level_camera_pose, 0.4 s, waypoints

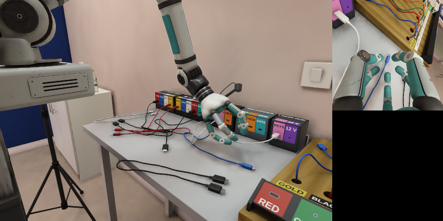R 210 263 572, 52 69 -51, -82 23 -53, 41, tips 0 -29 146, 28 -9 146, 16 23 146, -17 23 146, -28 -9 146. Base. Camera 350, -1 29 96, 100 3 0
R552566393552569449418523447041t500500500i500500500m500500500r500500500l500500500 B500500500

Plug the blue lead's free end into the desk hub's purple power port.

R557570382555568451421522443042t500501500r500501500l499499500
